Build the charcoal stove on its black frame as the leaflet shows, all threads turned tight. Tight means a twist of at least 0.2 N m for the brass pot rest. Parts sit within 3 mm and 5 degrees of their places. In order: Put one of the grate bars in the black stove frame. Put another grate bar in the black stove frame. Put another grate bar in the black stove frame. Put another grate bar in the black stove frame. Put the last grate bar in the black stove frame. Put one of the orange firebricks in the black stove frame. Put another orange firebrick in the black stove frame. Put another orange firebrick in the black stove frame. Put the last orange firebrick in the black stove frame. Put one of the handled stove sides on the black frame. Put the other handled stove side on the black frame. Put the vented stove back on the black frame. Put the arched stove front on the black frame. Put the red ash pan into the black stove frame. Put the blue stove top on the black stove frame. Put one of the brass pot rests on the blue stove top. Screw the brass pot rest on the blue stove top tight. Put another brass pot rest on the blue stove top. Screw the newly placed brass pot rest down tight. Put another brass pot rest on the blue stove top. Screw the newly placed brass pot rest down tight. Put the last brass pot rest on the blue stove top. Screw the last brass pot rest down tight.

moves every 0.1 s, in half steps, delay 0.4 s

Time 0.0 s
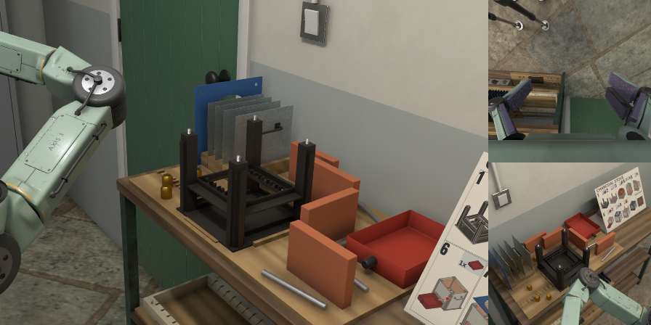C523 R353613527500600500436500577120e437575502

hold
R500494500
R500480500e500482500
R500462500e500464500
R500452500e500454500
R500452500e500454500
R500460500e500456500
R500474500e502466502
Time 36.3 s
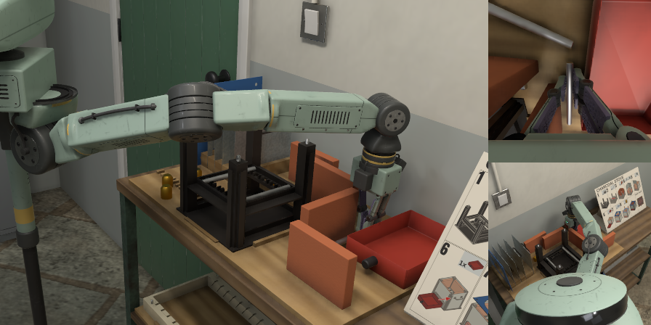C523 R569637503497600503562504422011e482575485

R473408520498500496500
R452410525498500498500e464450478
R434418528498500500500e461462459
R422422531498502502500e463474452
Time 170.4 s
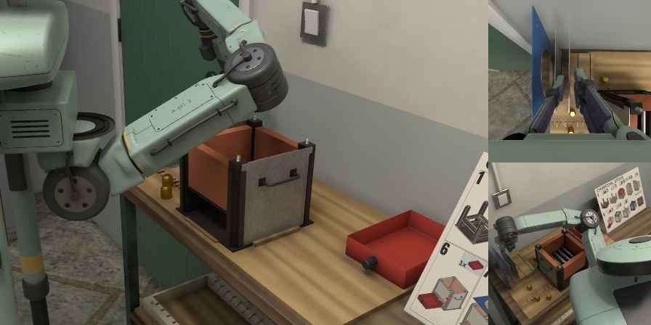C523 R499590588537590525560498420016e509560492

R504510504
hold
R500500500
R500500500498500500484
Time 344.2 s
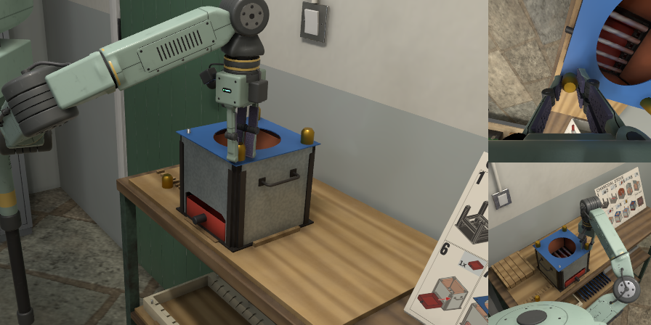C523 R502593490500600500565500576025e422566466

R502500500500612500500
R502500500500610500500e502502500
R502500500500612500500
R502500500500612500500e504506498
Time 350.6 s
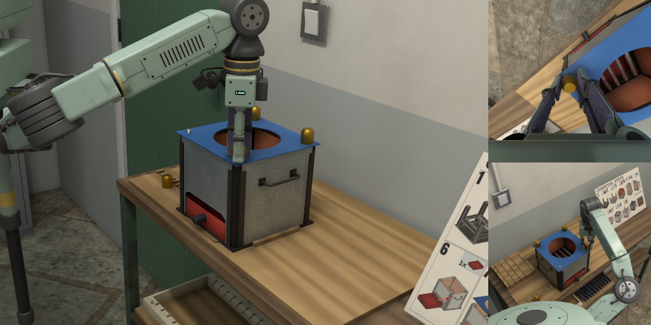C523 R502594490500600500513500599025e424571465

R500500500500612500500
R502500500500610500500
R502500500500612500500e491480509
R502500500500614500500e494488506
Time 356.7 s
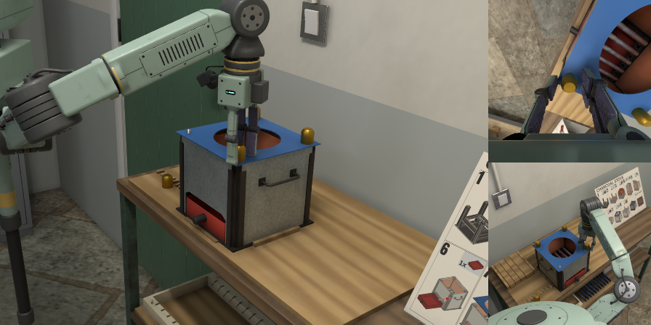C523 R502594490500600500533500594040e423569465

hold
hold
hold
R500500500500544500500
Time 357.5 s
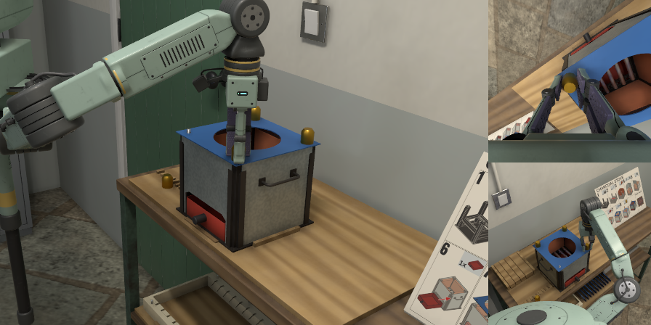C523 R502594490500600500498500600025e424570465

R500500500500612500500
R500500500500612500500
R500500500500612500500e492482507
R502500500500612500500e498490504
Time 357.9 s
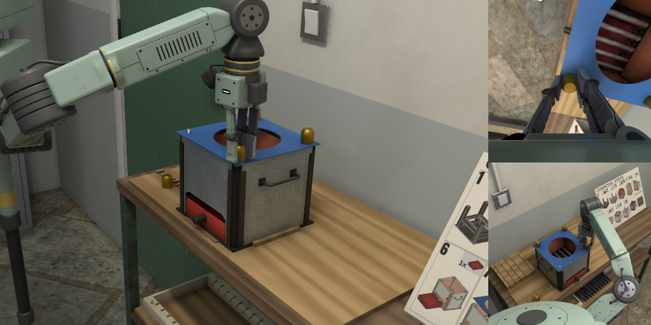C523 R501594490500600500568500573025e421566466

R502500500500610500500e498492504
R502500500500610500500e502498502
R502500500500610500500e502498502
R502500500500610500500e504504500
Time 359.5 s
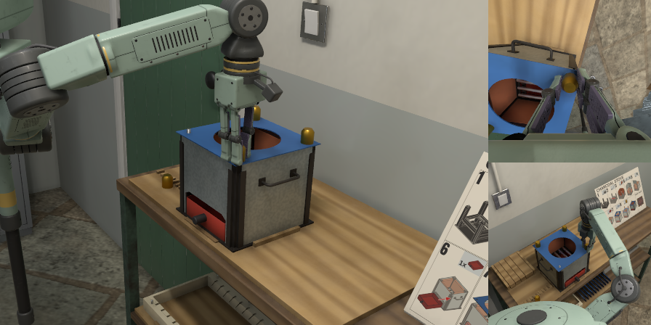C523 R502594490500600500426500432025e418559468

R500498502502614500500e498498500
R500498500500614498500e492490503
R500500500502608502500e502496504
R500500500500568502500
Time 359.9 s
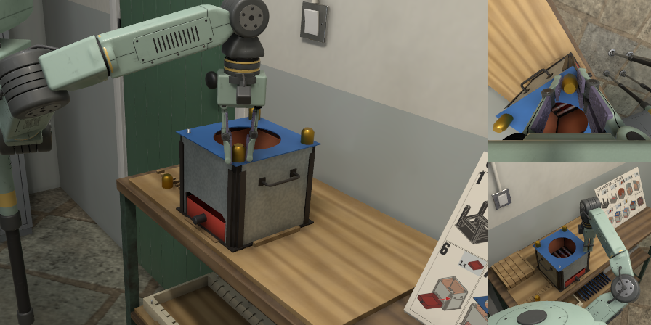C523 R502594490499600499400499505026e418560468

hold
hold
R500500500500502500500
R500500498500502500519
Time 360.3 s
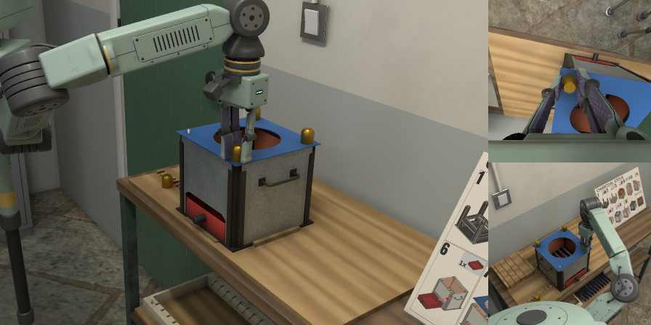C523 R502594490499600500431499572025e418559469

hold
hold
hold
hold
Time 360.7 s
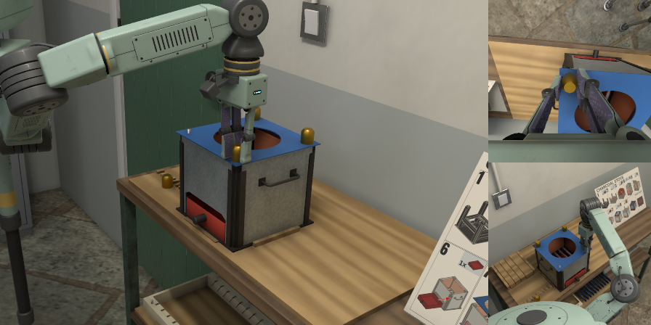C523 R502594490500600500434500575025e418559469

hold
hold
hold
R500472502
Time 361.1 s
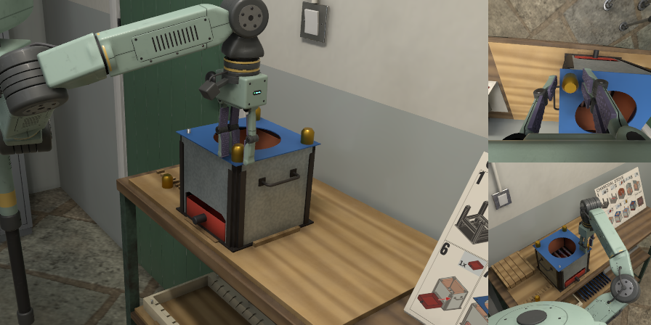C523 R502594490500600500435500576044e418559469

R500444502
R502436506500496500500
R505450510500492500497
R512472523502480498500
R517494537502470496500e522510505
R517510543502464496500
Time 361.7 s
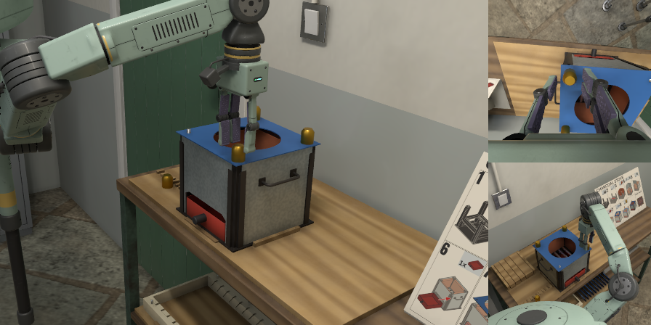C523 R502586490500600500435500576044e418556471

R517516545502460496500
R515518543502462496500
R515518543500460496500
R513518541500460496500
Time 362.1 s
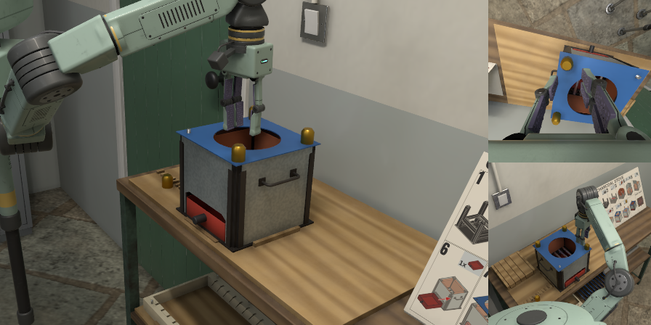C523 R504582496502600501423501564041e422555474

R511518541500460498500
R509518540500462498500
R507516538500462496500
R502514536500460496500
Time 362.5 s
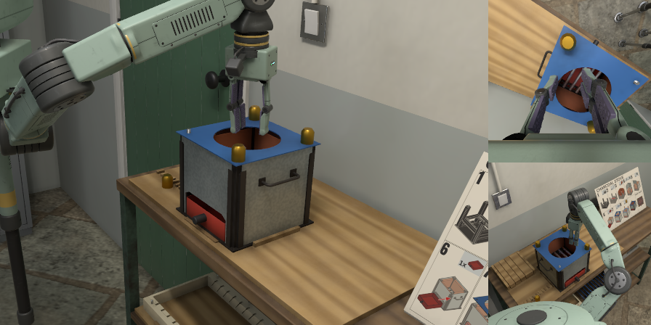C523 R507585505504600502408503539041e426558474

R498512534500460498500
R496508532500460498500
R494504530498462498500
R490502531498460498500
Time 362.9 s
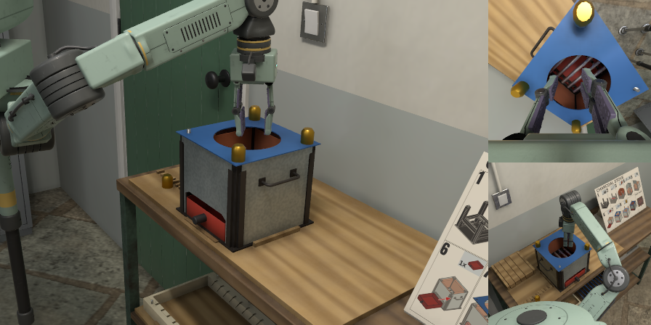C523 R509589514505600503401505511041e430561474

R488502527498462498500
R484498525498462500500
R480496523496460500500
R478494524496460500500e508510499
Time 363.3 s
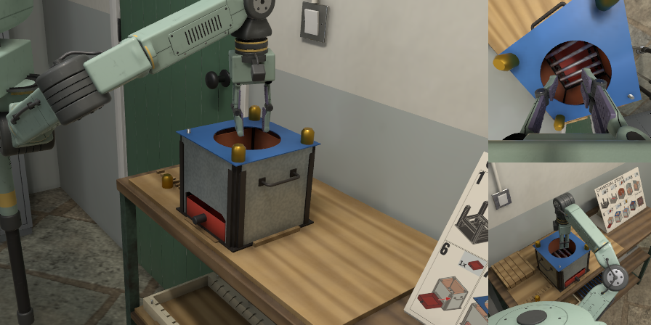C523 R508591520506600503402506482041e433563475

R475492522498462500500
R473490520498460502500
R471490520496460502500
R471490518496462502500
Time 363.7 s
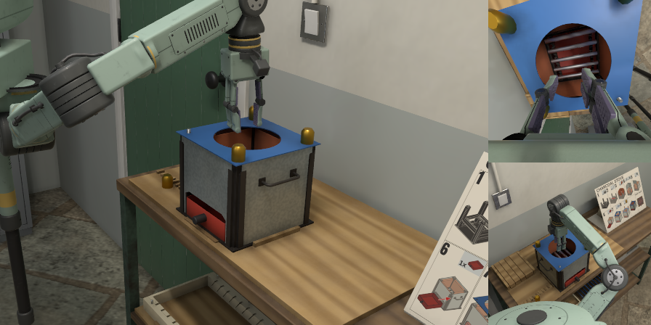C523 R504590526505600503411506454041e434564475

R471490518496462500500
R469490516496460502500
R467490516498460502500e494492500
R469492518498462502500e484480501
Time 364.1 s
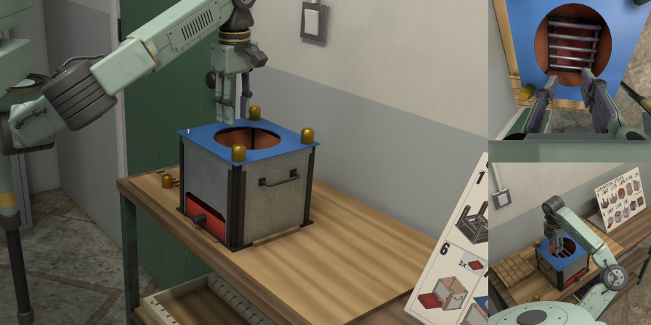C523 R498588530504600502428504431041e435566475

R469492518498462502500
R469494520498460502500
R473498518498462502500
R483500511498476502500
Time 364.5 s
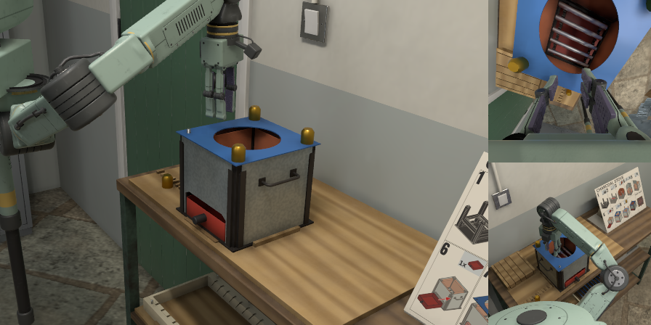C523 R492586534503600500451502413041e434565475

hold
hold
hold
hold
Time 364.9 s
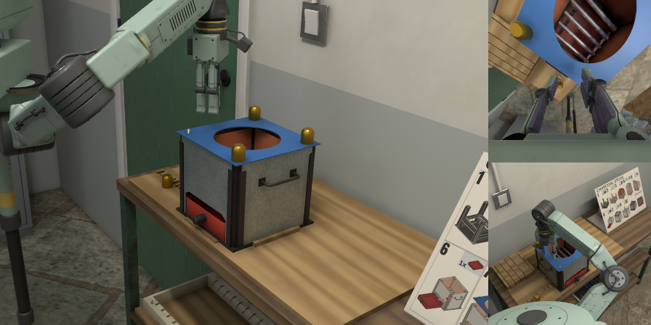C523 R486585537502600499477500403041e434564475

R489502509500484500500
R477502518500468500500e496496498
R473504522498460500500e488486499
R475506520498460500500e494492500
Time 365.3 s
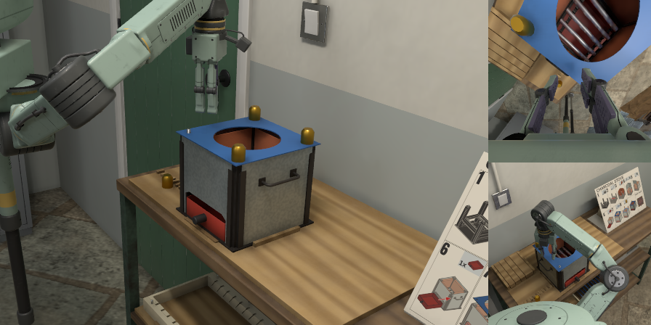C523 R486585538502600499478499403041e434564475

R475510522500460500500
R477512522500460500500
R477514522500460500500e510512499
R479516519500462502500e496496500
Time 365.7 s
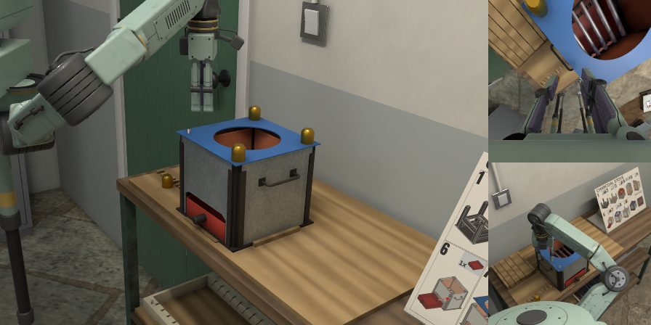C523 R481586541502600499500499400041e433563475

R479516519500462502500e498498500
R479518517500460500500e508512499
R481520517500460500500
R481524515500460500500e504510498
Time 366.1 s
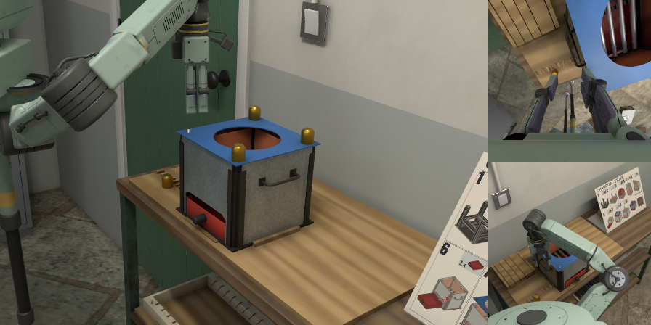C523 R476588545502600499529498404041e435566475

R481524515500460502500e494496498
R483524513500460502500
R483526511500460502500
R485528511500460500500e506514498
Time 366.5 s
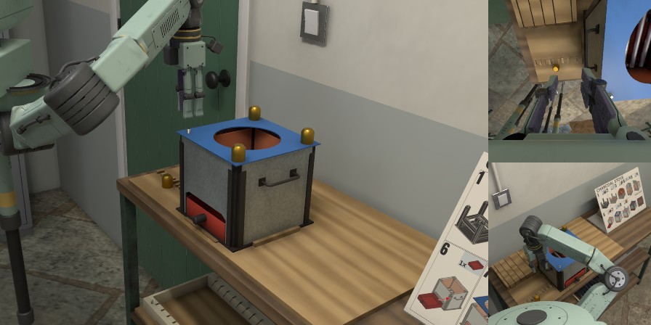C523 R472593549502600499555498416041e436567475

R485528511500462500500e492498495
R485528509500462500500
R484532507500460502500
R484532507500460502500e506518496
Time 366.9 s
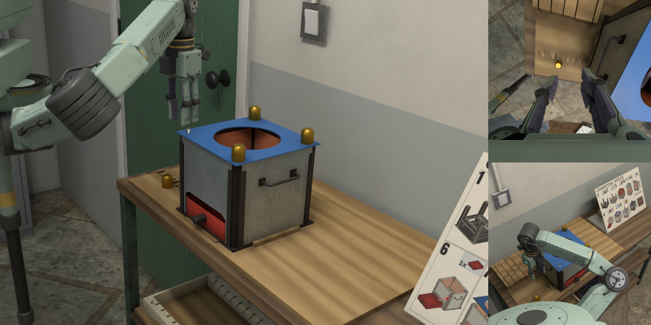C523 R468598552502600500577498436041e436569474

R484534507500460502500e494502494
R484534505500460500500e498510494
R486538503500462500500e502518494
R486542505500460502500e495508492
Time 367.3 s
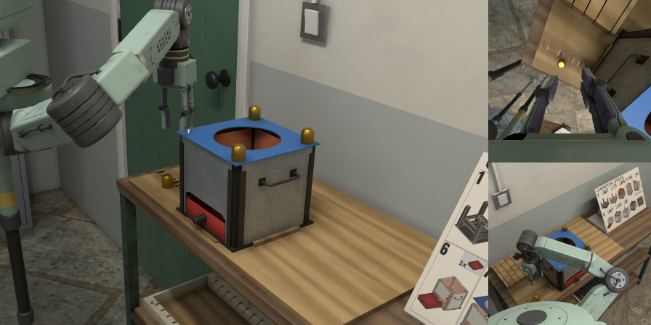C523 R465604554501600500592499461041e437572473

R486544505500462502500e495510492
R488548503500466502500
R492544501500478500500
R494536500500488500500
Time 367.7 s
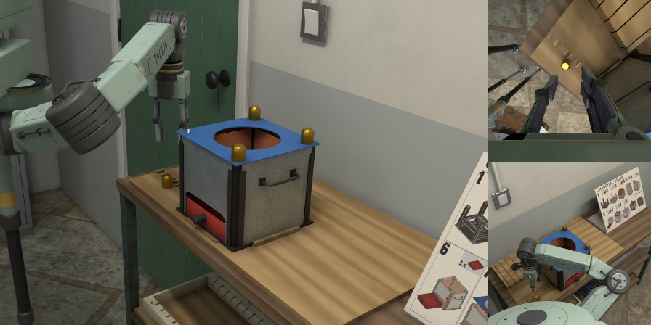C523 R462612555501600500599499489041e437574472

R496520500500494500500
hold
hold
hold
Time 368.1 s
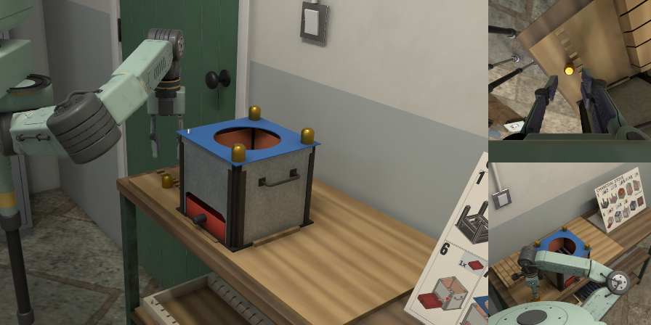C523 R460622555500600500600500510041e437578470

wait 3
R502520500
R502542500
R502556498
R500554500502500500500
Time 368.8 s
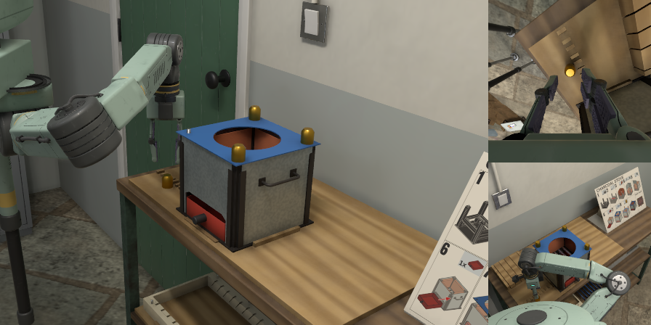C523 R460623555500600500599500512041e437580470

R500544500
R500530500
hold
R500504500
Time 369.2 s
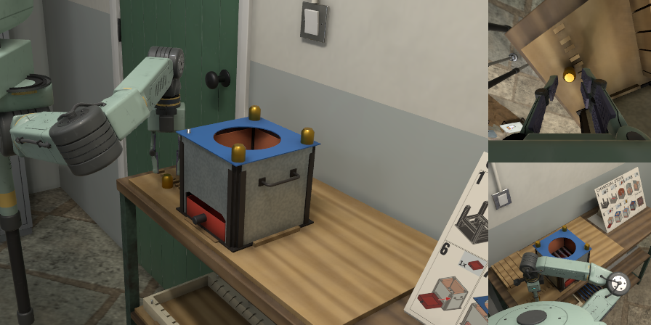C523 R460632555500600500599500511041e438583469

hold
R500500500500500500460
hold
hold
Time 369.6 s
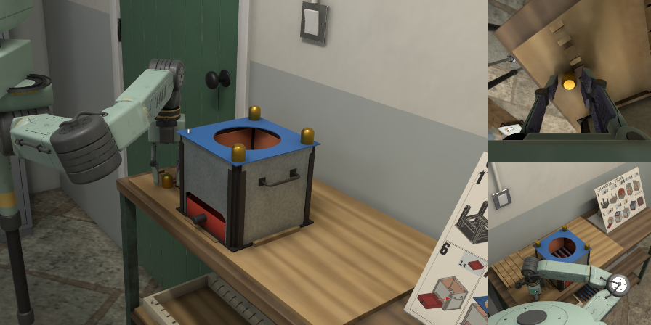C523 R460637555500600500599500511041e438587468

hold
hold
hold
hold
hold
